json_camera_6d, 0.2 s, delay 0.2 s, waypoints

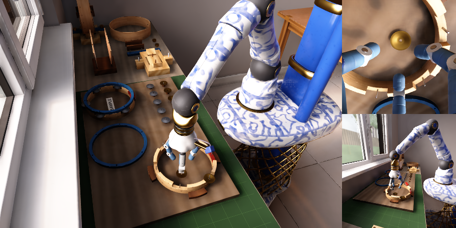R 35 156 838, -2 75 67, -89 30 -35, 50, tips 0 -37 147, 27 15 146, -27 16 146. Base. Camera 758, 1 -75 -67
{"arm": {"position": [0.035, 0.156, 0.838], "rotation": [0.462, 0.597, -0.656, -0.887, 0.297, -0.354], "gripper": 0.050, "thumb": [0.000, -0.037, 0.147], "index": [0.027, 0.015, 0.146], "middle": [-0.027, 0.016, 0.146]}, "base": [0.000, 0.000, 0.000]}

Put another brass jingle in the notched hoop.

{"arm": {"position": [0.037, 0.177, 0.850], "rotation": [0.570, 0.555, -0.606, -0.822, 0.369, -0.434], "gripper": 0.048, "thumb": [0.000, -0.034, 0.147], "index": [0.028, 0.016, 0.147], "middle": [-0.027, 0.016, 0.147]}, "base": [0.000, 0.000, 0.001]}
